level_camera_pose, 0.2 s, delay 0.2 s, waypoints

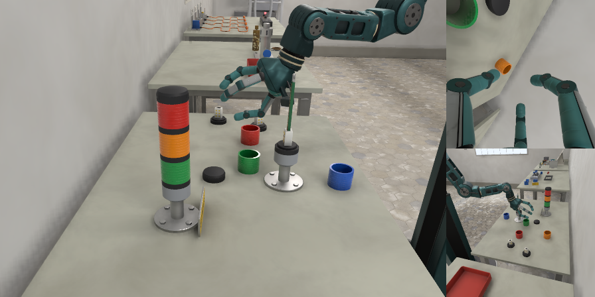R 21 268 853, -86 50 3, -50 -87 2, 66, tips 0 -48 153, 24 14 152, -42 24 152. Base. Camera 424, 1 42 91, 100 -2 0
R505567463414550503450413502066t500500500i500500500m500500500 B500500500

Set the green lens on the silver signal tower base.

R507573469422560519456426551067 B499500500
